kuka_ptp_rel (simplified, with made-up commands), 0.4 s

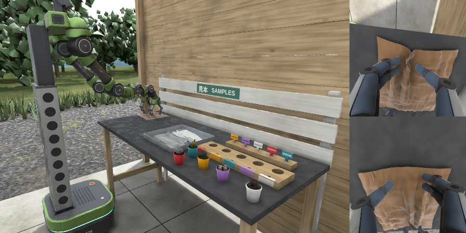R joints -16 33 57 -13 -52 -160, 714 -64 843, 0 0 -100, -100 -1 0, 59, tips 0 -38 145, 12 37 147, -12 37 147. L joints -11 31 62 -10 -53 -165, 712 118 843, 0 0 -100, 100 2 0, 30, tips 0 24 146, 12 -23 147, -12 -23 147. Torso joints 654. Base. Camera -306 -1740 1320, 57 78 -25, 81 -59 -1

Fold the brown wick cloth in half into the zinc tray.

R: PTP_REL {A1 -0.01, A2 -0.08, A3 0.17, A4 0.00, A5 -0.07, A6 -0.01}
R: GRIP(60.0)
L: PTP_REL {A1 -0.30, A2 -3.62, A3 5.32, A4 -0.88, A5 1.07, A6 0.41}
L: GRIP(30.4)
